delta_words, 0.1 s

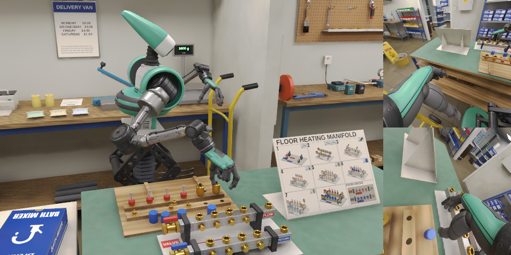R 117 584 1139, -1 100 -2, 94 0 -35, 50, tips 15 14 125, 23 80 126, 6 78 125, -10 40 66, -21 39 60. L 97 461 1846, -25 84 -47, -86 3 52, 96, tips 15 12 123, 21 -106 124, 4 -106 125, -13 -107 122, -28 -104 102. Base. Camera 724, 0 31 95, 100 -1 0

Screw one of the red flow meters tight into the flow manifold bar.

R left 44 down 1 away 32 tipaway 1 ccw 21 close 5t500502500i500497500m500498500r500500500l500500500 L right 0 B500500500
